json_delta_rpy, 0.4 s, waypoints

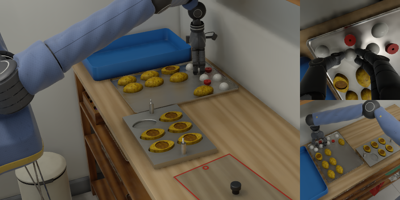R 953 69 27, 0 0 -100, -48 -88 0, 26, tips 0 -25 177, 15 23 179, -15 24 178. Base. Camera -161 -1623 958, 40 79 -47, 87 -48 -6

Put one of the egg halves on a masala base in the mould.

{"arm": {"position": {"x": -0.7, "y": -0.4, "z": 6.7}, "grip": 0.07, "thumb": {"thumb_x": 0.0, "thumb_y": 4.5, "thumb_z": -1.2}, "index": {"index_x": 0.0, "index_y": -2.0, "index_z": -1.0}, "middle": {"middle_x": 0.0, "middle_y": -4.4, "middle_z": -1.7}}}
